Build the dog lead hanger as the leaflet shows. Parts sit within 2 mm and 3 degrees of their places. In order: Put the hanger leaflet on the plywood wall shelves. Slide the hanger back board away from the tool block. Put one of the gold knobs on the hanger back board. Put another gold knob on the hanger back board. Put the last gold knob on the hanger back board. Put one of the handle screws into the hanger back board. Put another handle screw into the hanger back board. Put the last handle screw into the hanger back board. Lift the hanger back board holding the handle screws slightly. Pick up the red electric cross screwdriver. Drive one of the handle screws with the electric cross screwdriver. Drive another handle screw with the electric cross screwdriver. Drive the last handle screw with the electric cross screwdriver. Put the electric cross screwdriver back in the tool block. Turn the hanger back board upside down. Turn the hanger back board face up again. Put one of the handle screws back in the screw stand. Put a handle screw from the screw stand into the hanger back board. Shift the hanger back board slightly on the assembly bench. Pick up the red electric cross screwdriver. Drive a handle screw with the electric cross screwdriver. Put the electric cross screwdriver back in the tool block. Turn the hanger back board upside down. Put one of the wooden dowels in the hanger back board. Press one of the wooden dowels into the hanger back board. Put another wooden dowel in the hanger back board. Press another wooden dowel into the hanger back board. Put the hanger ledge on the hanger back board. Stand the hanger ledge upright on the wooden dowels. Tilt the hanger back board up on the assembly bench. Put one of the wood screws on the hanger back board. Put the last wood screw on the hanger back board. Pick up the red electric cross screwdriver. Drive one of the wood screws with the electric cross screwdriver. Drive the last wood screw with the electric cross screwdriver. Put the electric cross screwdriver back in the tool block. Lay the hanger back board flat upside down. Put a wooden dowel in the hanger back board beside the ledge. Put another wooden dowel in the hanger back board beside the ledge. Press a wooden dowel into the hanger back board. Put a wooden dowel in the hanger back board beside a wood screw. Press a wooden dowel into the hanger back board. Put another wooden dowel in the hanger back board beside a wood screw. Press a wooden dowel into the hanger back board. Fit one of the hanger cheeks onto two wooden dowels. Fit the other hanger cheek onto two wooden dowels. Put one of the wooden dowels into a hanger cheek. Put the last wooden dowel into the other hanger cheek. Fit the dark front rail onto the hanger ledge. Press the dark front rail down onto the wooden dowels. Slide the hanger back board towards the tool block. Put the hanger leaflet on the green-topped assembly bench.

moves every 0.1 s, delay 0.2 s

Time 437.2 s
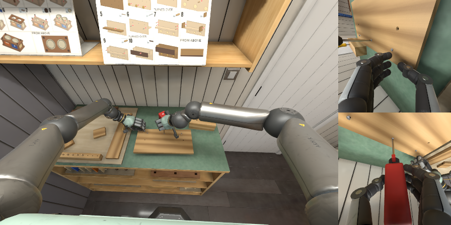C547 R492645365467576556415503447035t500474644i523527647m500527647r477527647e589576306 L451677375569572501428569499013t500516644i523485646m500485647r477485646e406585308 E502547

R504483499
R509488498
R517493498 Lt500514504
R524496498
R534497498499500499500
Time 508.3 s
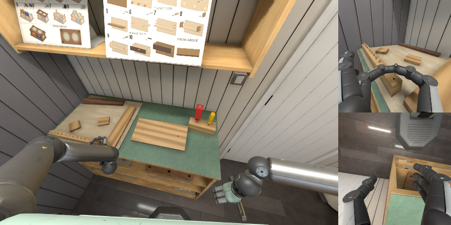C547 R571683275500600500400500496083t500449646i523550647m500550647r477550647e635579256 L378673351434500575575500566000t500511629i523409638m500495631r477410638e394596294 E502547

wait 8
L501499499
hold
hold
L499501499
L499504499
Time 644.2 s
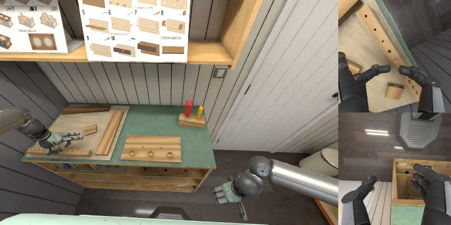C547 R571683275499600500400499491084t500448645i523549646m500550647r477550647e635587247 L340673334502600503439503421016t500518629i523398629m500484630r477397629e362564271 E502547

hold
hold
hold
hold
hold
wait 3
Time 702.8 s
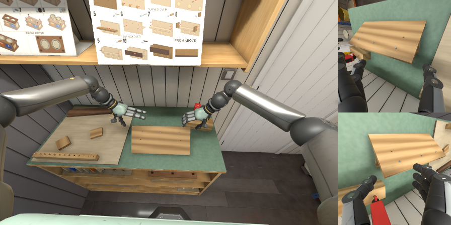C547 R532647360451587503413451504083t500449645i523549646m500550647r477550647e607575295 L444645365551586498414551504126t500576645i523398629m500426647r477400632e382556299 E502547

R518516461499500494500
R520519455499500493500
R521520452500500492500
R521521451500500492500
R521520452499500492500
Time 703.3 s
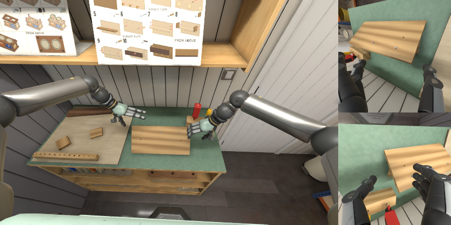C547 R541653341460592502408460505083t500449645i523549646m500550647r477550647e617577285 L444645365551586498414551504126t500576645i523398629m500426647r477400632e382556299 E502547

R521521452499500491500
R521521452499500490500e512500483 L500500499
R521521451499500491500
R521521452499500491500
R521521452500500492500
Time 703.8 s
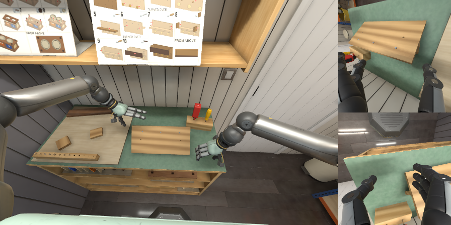C547 R552665316476597502403476505083t500449645i523549646m500550647r477550647e627578273 L443645365551586498414551504126t500576645i523398629m500426647r477400632e383556300 E502547

R522521451500499492500
R521520452499499492500
R520519455499500493500
R517517460500500494500
R513514469500500495500
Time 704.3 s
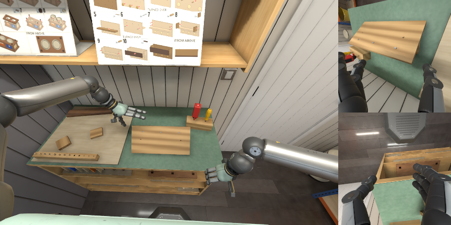C547 R563676293490599501401490505083t500449645i523549646m500550647r477550647e633580261 L443645365551586498414551504126t500576645i523398629m500426647r477400632e383556300 E502547

R510510477500500496500
R506506485
R502502493
hold
hold
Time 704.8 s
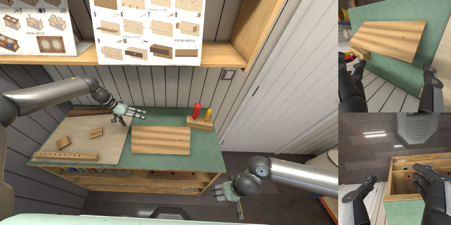C547 R570684275500600501400500505083t500449645i523549646m500550647r477550647e635581253 L443645365551586498414551504126t500576645i523398629m500426647r477400632e383556300 E502547

hold
hold
R500500500
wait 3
B499504499
B496515493
B492530485
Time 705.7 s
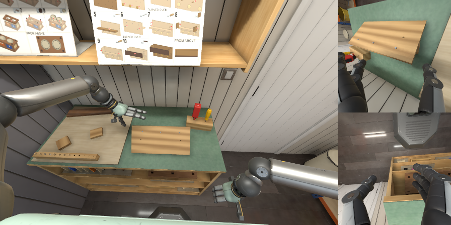C547 R571684275500600500400499505083t500449645i523549646m500550647r477550647e635581253 L443645365551586498414551504126t500576645i523398629m500426647r477400632e383556300 E502547

R496498498500500499500 B488540479
B488542479
B490535483
B495519491
hold
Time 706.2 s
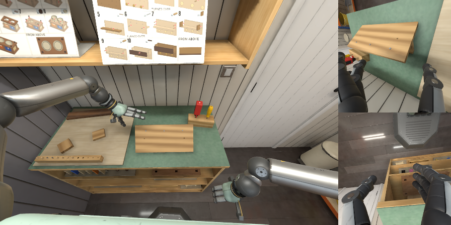C547 R570684275500600500400500505083t500449645i523549646m500550647r477550647e634581254 L443645365551586498414551504126t500576645i523398629m500426647r477400632e382556299 E502547

hold
hold
hold
hold
hold
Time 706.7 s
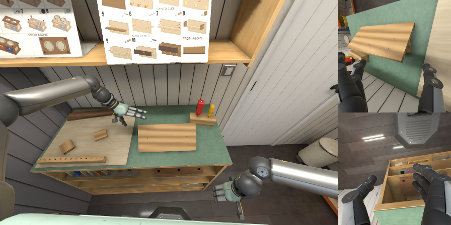C547 R571685275499600500400499505083t500449645i523549646m500550647r477550647e634581252 L444645365550587497414550504126t500576645i523398629m500426647r477400632e382556300 E502547

hold
hold
hold
L500499498t500499500r500497497
L489501494502504501500t500496500m500504500
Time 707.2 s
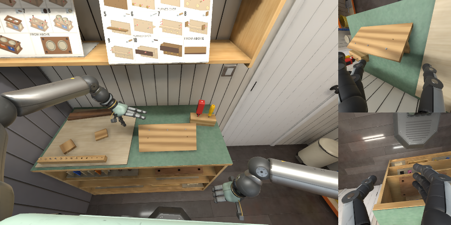C547 R571684275500600500400500505083t500449645i523549646m500550647r477550647e636581254 L444645365551586498414551504126t500576645i523398629m500426647r477400632e384556300 E502547

L477504490504508503500t500493500m500507500
L465507486505511504500t500490500m500509500
L458509483506513505500t500489500m500510500
L455510482507515505500t500490500m500510500
L455509481508516505500t500492500m500510500
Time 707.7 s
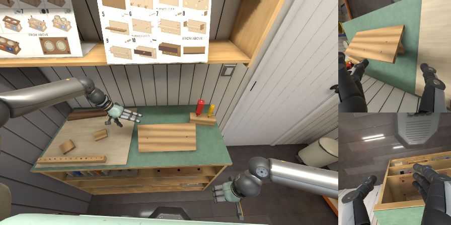C547 R571684275500600500400500505083t500449645i523549646m500550647r477550647e635581253 L435647362547588497413547515118t500569645i523398629m500433647r477401632e379555297 E502547

L453509481508516506500t500494499m500510499
L453510481507516506500t500494499m500510499
L456509482506516506500t500494499m500511499e491494489
L456510482506516506500t500493500m500511495e492494488
L459508483506516506500t500492500m500511491
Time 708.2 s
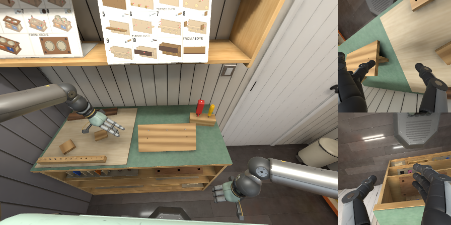C547 R571684275500600500400500505083t500449645i523549646m500550647r477550647e635581254 L412652354538592497417536543093t500558645i523398629m500447647r477401632e371553288 E502547

L460508483505517506500t500491499m500511487
L458509483505517506500t500491496m500510488
L459509483504517506500t500491493m500510493e493505491
L459509483504517506500t500491491m500510497e494505490
L458509482504517506500t500491488m500510499e493505489
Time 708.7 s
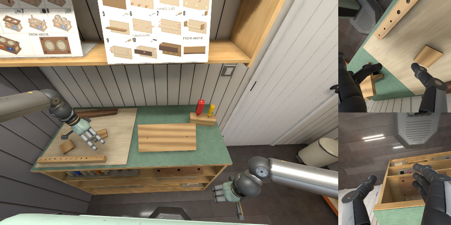C547 R571684275500600500400500505083t500449645i523549646m500550647r477550647e635581254 L386658344526596497434520572062t500546644i523398629m500467633r477401632e366551281 E502547

L457509482503518506500t500490490m500511500e495505492
L456509482502518505500t500491493m500505500e497505494
L454510481502517505500t500493497m500505500e497507493
L452510481502517506500t500494500m500503500e497508493
L450511479502517506500t500494501m500503500
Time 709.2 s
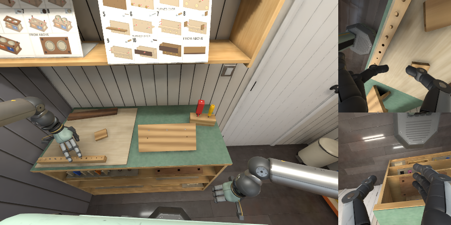C547 R571684275500600500400500505083t500449645i523549646m500550647r477550647e635582254 L365663336516599496457511589035t500533630i523398629m500480631r477401632e363554275 E502547

L450512479502518506500t500493501
L456510482502516505500
L464509485501513505500t500495500
L478510490501508503500t500496500
L489512494501504502500t500496499
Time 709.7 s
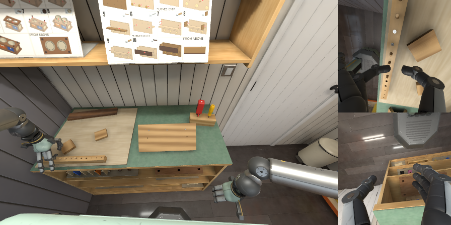C547 R571684276500600500400500505083t500449645i523549646m500550647r477550647e635581254 L336670325504600496489504599021t500523629i523398629m500484631r477401632e361557271 E502547

L496508497t500499499i500500501m500503499r500497497
L500502499t500496497i500502502m500509496r500499499
Lt500500499i500500501m500501500r500496497
Lt500499500m500497501
hold
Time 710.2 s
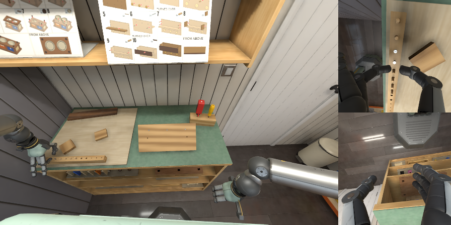C547 R571684276500600500400500505083t500449645i523549646m500550647r477550647e635581254 L329675322501600497497503600014t500519628i523398629m500487630r477402633e362560272 E502547

Lt500499501
hold
hold
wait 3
L500506497500501500500
L500513496500501501500
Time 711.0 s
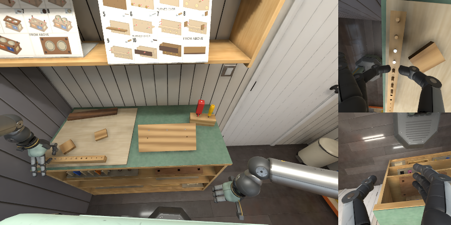C547 R571684276500600500400500505083t500449645i523549646m500550647r477550647e635581254 L329675322501600497497503600015t500517629i523398629m500484630r477397629e362560272 E502547

L500515496
L500511498
L501505498500500500500
hold
hold
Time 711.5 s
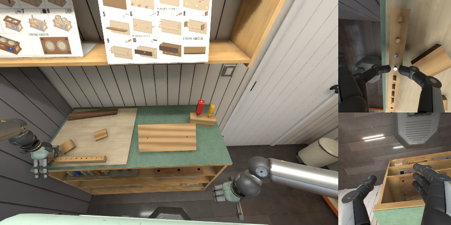C547 R571684276500600500400500505083t500449645i523549646m500550647r477550647e635581254 L329681322500600497498503600015t500517629i523398629m500484630r477397629e363563273 E502547

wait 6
L500499499t500496500m500503500
L500499500t500495500m500505500
Lt500495500
Lt500496500m500505500
Lt500497500m500505500
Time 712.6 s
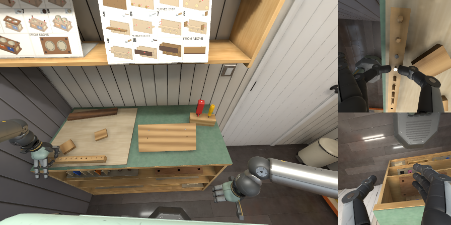C547 R571684276500600500400500505083t500449645i523549646m500550647r477550647e635581254 L329681322500600497498503600011t500515629i523398629m500487631r477397629e363563274 E502547

Lt500501500m500501500
Lt500500498i500502502m500503497r500502502
Lt500498498i500506505m500504497r500506505
Lt500497498m500505497
Li500506505r500506505
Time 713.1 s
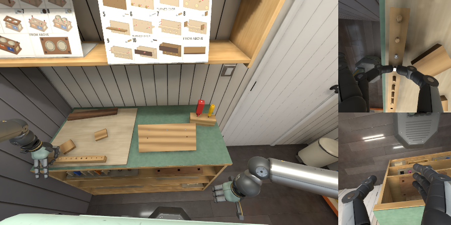C547 R571684276500600500400500505083t500449645i523549646m500550647r477550647e635581254 L329681322500600497498503600005t500513629i523398629m500490631r477398629e363563274 E502547

L501498499i500506505r500506505
L501497499i500506505m500504499r500506505
L501496499
L501496499t500497499i500502501
L501496499
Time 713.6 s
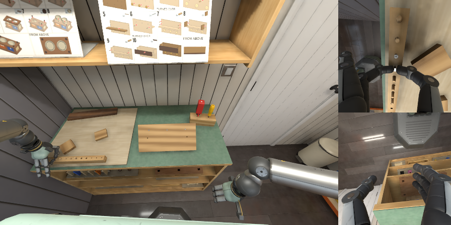C547 R571684276500600500400500505083t500449645i523549646m500550647r477550647e635581254 L329681322500600497498503600004t500512628i523407637m500491630r477406637e363563274 E502547

Lt500497499m500504498
L501498499t500497499i500504502m500504498
Li500505503
Li500505503
Li500505503
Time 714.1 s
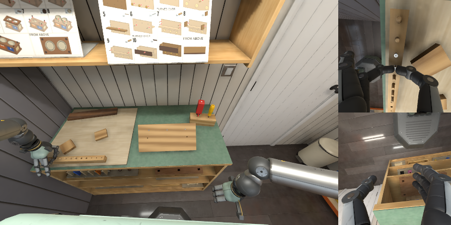C547 R571684276500600500400500505083t500449645i523549646m500550647r477550647e635581254 L329680322500600497498503600001t500511628i523410639m500493630r477409639e363562274 E502547

hold
hold
L501499499
L501500498t500499499i500500499m500502499
L501501498t500501500i500499499m500499500
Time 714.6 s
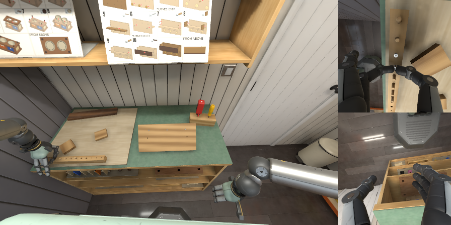C547 R571684276500600500400500505083t500449645i523549646m500550647r477550647e635581254 L329680322500600497498503600001t500511628i523416642m500492630r477409639e363562273 E502547

L501502499
L501503499t500501500
L501503499t500502501m500498501
L501503499t500503501m500497501
L501503498t500505501m500496501
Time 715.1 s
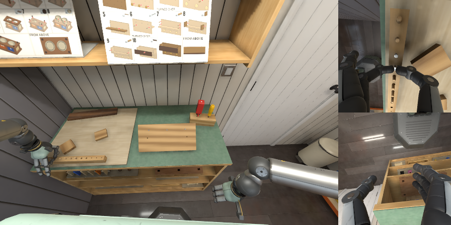C547 R571684276500600500400500505083t500449645i523549646m500550647r477550647e635581254 L328680322500600497498503600002t500511628i523416642m500492629r477409639e363563274 E502547

hold
L501499499m500498500
Lt500503501
Lm500500499
Lm500501500
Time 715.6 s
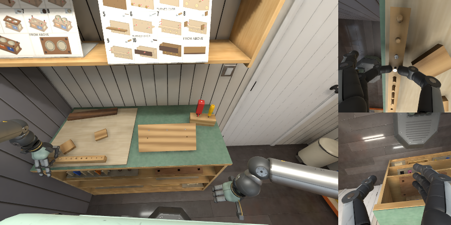C547 R571684276500600500400500505083t500449645i523549646m500550647r477550647e635581254 L329682322500600497498503600009t500515628i523416642m500488630r477409639e363563274 E502547

hold
Lt500501501
hold
Lt500499501i500482487m500501500r500489491
Lt500495501m500505500
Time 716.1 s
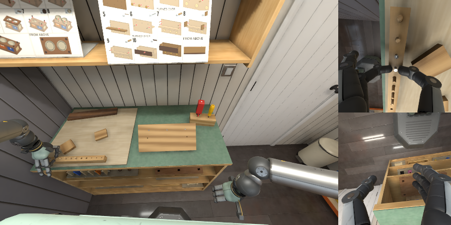C547 R571684276500600500400500505083t500449645i523549646m500550647r477550647e635581254 L329682322500600497498503600011t500516628i523416642m500488630r477409639e363563274 E502547

Lr500490492
Lt500495500m500505500
Lt500501500m500501499
Lt500499499i500501501m500504497r500501501
Lt500498498i500503503m500505496r500505504
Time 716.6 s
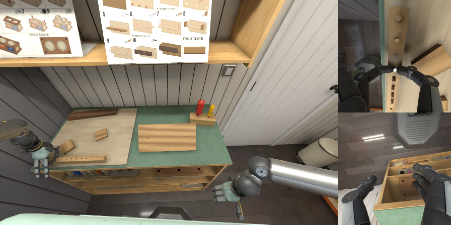C547 R571684276500600500400500505083t500449645i523549646m500550647r477550647e635581254 L329681322500600497498503600004t500513629i523399630m500491631r477398630e363563274 E502547

Li500505504m500506497r500507506
Li500506505m500505498r500507506
L501498499i500506505m500504499r500506505
L501497499t500499500i500506504m500502499r500502502
L501496499i500506504m500503499
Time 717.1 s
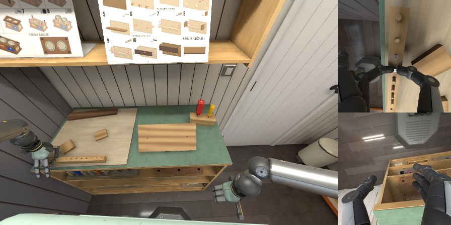C547 R571684276500600500400500505083t500449645i523549646m500550647r477550647e635581254 L329682322500600497498503600003t500513628i523402633m500492630r477404635e363563274 E502547

L501495499i500505503r500498498
L501496499i500502502
L501497499m500503498r500499499
Lr500503502
hold
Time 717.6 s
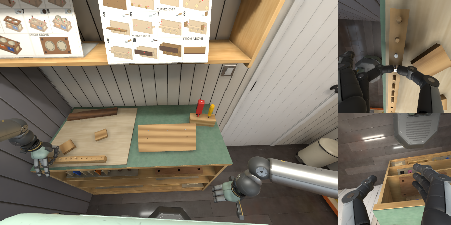C547 R571684276500600500400500505083t500449645i523549646m500550647r477550647e635581254 L329680322500600497498503600004t500513629i523410638m500491631r477406636e363563274 E502547

hold
hold
hold
hold
hold
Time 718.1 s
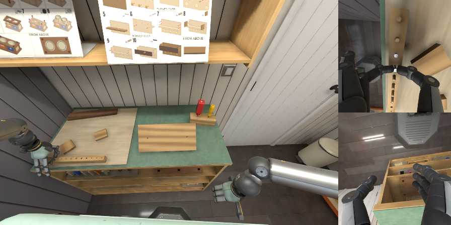C547 R571684276500600500400500505083t500449645i523549646m500550647r477550647e635581254 L329680322500600497498503600004t500513629i523410639m500492630r477408638e363563273 E502547

hold
hold
hold
L501490499
L501481499
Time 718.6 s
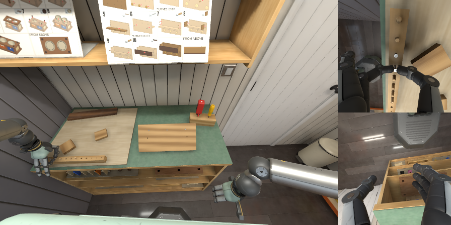C547 R571684276500600500400500505083t500449645i523549646m500550647r477550647e635581254 L329680322500600497498503600004t500513629i523410639m500492630r477409638e363563273 E502547

L501476498
L501476498
L501475499
L501475500
L503479499
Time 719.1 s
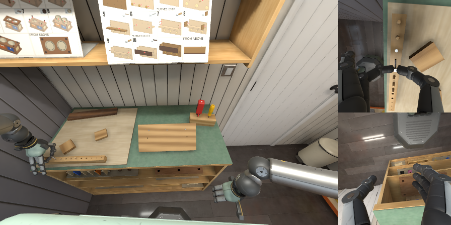C547 R571684276500600500400500505083t500449645i523549646m500550647r477550647e635581254 L329672322500600497498503600004t500513629i523410639m500492630r477409638e360558270 E502547

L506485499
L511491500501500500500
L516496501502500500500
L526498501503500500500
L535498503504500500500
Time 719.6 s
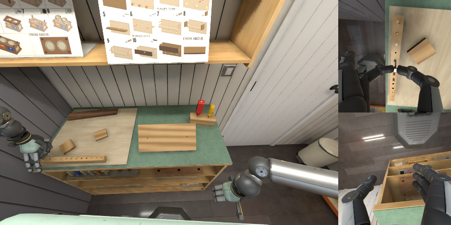C547 R571684276500600500400500505083t500449645i523549646m500550647r477550647e635581254 L331663322500600497498503600004t500513629i523410639m500492630r477409638e358554265 E502547

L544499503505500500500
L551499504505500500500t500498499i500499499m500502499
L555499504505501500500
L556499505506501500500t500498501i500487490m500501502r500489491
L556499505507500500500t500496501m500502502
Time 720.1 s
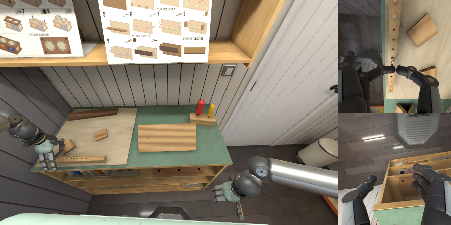C547 R571684276500600500400500505083t500449645i523549646m500550647r477550647e635581254 L351663324500600505498495600000t500512628i523410639m500494629r477409638e356554257 E502547

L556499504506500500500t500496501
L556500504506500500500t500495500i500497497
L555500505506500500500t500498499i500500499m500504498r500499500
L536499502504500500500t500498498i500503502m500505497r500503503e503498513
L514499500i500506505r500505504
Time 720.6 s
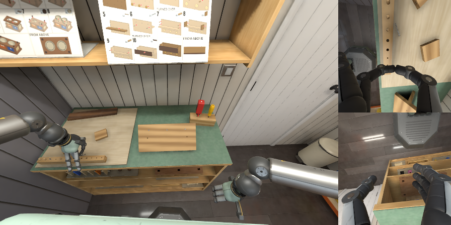C547 R571684276500600500400500505083t500449645i523549646m500550647r477550647e635581254 L381663327499599516498484599000t500509630i523398630m500495632r477398630e356555257 E502547

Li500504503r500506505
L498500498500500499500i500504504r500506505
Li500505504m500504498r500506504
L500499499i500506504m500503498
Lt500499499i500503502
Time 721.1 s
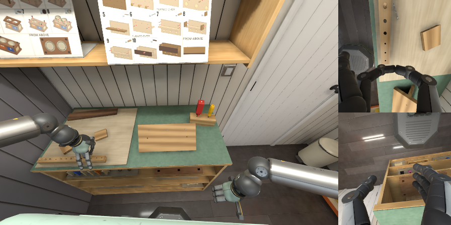C547 R571684276500600500400500505083t500449645i523549646m500550647r477550647e635581254 L390663328499598519498481598000t500509629i523403633m500495631r477403634e356555260 E502547

L500499500500497500500t500504504i500499499m500497503r500499499
L497500500500493499500t500526515i500494496m500472516r500494496
L495501500500489498500t500552517i500491493m500444517r500492494
L493501501500485497500t500557511i500492493m500441510r500492494
L493500502500482497500m500458500r500494495
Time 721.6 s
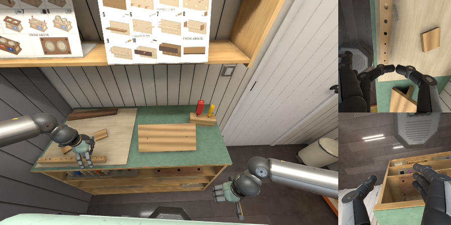C547 R571684276500600500400500505083t500449645i523549646m500550647r477550647e635581254 L389663329499598519493481598007t500514634i523405636m500489637r477407636e356555260 E502547

L493500502500481497500t500524497m500481497
L493501502500481497500t500510498
L493501501500482497500
L493500502501482497500
L493500502501481497500
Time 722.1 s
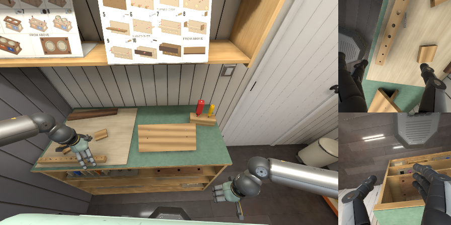C547 R571684276500600500400500505083t500449645i523549646m500550647r477550647e635581254 L385664330499598519461482591123t500571645i523398629m500430647r477398629e356555260 E502547

L493500502500481497500
L493500502500481497500
L494499502500481497500
L494499502500482497500
L494499502501482497500
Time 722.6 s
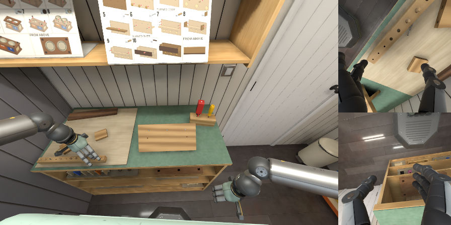C547 R571684276500600500400500505083t500449645i523549646m500550647r477550647e635581254 L382664331498598519434485574124t500572645i523398629m500430647r477398629e357556260 E502547

L494499502501481497500
L494499502500481497500
L495498503500481497500
L495498503500482498500e501498505
L495498502501482498500e501496505
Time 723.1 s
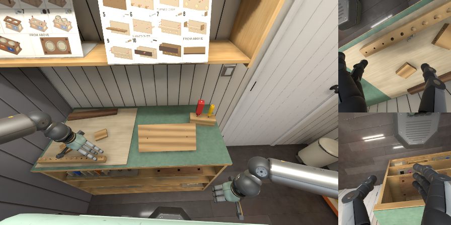C547 R571684276500600500400500505083t500449645i523549646m500550647r477550647e635581254 L378664333497598518411489543124t500572645i523398629m500430647r477398629e357556260 E502547

L495498503501481497500e501498503
L495499502501481497500
L494499502500482497500
L494499502500482497500
L495498503501481497500
